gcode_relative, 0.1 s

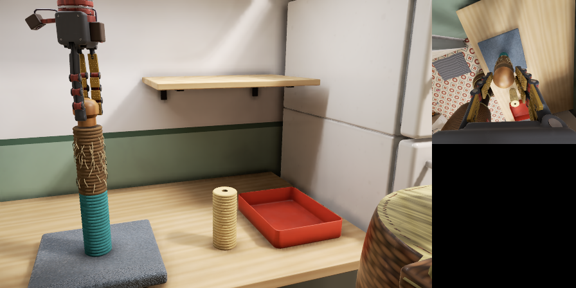R 549 488 346, 0 -1 -100, 94 -33 0, 57. Camera -212 513 445, 90 -36 -24, -38 -93 0

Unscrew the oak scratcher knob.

G91 G1 X0.0 Y0.4 Z0.0 A0.2 B-0.1 C0.2 S37.5
